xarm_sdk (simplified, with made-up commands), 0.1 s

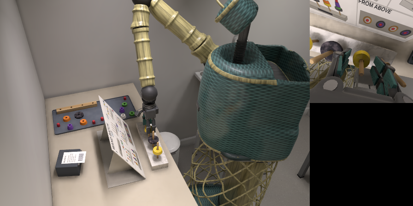R 444 -75 993, 0 0 -100, 26 -97 0, 64. Base. Camera 453 1080 2058, -3 -79 -61, -100 3 1
arm.set_servo_cartesian([444.0, -74.8, 993.4, -179.8, -0.1, 15.2])
arm.set_gripper_position(489)
base.move(0.0, 0.0, 0.0)

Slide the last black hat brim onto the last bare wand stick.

arm.set_servo_cartesian([445.1, -75.4, 1023.2, -179.9, -0.1, 15.2])
